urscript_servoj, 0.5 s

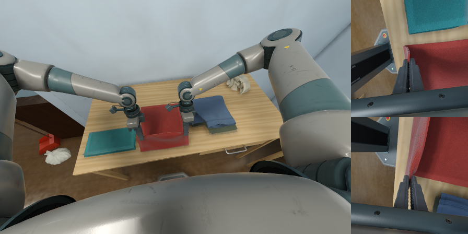R joints 90 27 -120 119 -85 64 -4, 397 -111 914, -31 0 -95, 95 0 -31, 6. L joints 93 30 -124 119 96 -62 -8, 405 139 913, -31 0 -95, 95 0 -31, 3. Torso joints 814. Base. Head -9 57. Camera 125 -10 1526, 53 -8 -84, -15 -99 0
servoj([1.5795, 0.4776, -2.0925, 2.0692, -1.4853, 1.1163, -0.0718]) # right
rq_move(244) # right
servoj([1.6295, 0.5174, -2.1632, 2.0693, 1.6776, -1.0753, -0.1399]) # left
rq_move(250) # left
set_torso([0.814])
set_base([0.000, 0.000, 0.0000])
set_head([-0.1515, 1.0006])

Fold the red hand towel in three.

servoj([1.5078, 0.4451, -2.0543, 1.7946, -1.3133, 1.1919, -0.3480]) # right
rq_move(241) # right
servoj([1.5499, 0.4795, -2.1188, 1.7947, 1.8547, -1.1625, -0.4100]) # left
rq_move(254) # left
